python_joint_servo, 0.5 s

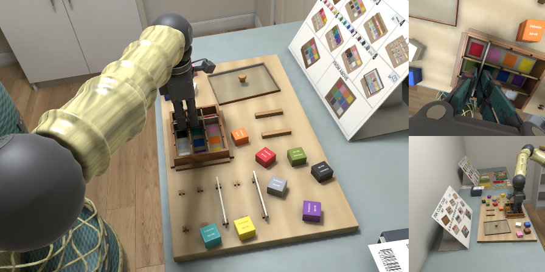R joints 130 47 56 122 112 75 74, 608 -177 60, 1 0 -100, -18 -98 -1, 12. Torso joints 444. Camera 499 -866 691, 15 69 -71, 95 -30 -10
arm.servo_j([2.275, 0.824, 0.986, 2.126, 1.947, 1.309, 1.291])
arm.gripper.move(0.012)
torso.move(0.444)

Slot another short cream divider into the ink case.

arm.servo_j([2.309, 0.926, 1.026, 2.107, 1.968, 1.420, 0.973])
arm.gripper.move(0.016)
